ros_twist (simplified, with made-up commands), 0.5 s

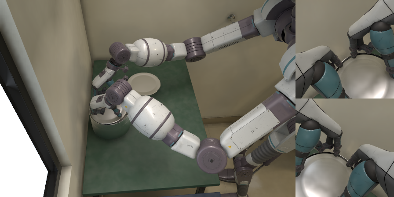R 859 45 152, -13 13 -98, 91 40 -7, 78, tips 21 -10 153, 22 122 155, 9 54 93. L 844 139 151, -9 -17 -98, -99 8 7, 79, tips 21 10 153, 21 -125 154, 9 -54 93. Base. Camera 566 960 1141, 6 -69 -72, -100 -9 0

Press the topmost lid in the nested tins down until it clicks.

right_twist: {linear: {x: -0.004, y: -0.001, z: -0.015}, angular: {x: 0.00, y: 0.00, z: 0.00}}
right_gripper: {position: 0.078}
right_thumb: {thumb_x: 0.000, thumb_y: 0.000, thumb_z: 0.000}
right_index: {index_x: 0.000, index_y: 0.000, index_z: 0.000}
right_middle: {middle_x: 0.000, middle_y: 0.000, middle_z: 0.000}
left_twist: {linear: {x: -0.005, y: 0.000, z: -0.015}, angular: {x: 0.00, y: 0.00, z: 0.00}}
left_gripper: {position: 0.079}
left_thumb: {thumb_x: 0.000, thumb_y: 0.000, thumb_z: 0.000}
left_index: {index_x: 0.000, index_y: 0.000, index_z: 0.000}
left_middle: {middle_x: 0.000, middle_y: 0.000, middle_z: 0.000}
cmd_vel: {linear: {x: 0.000, y: 0.000}, angular: {z: 0.000}}
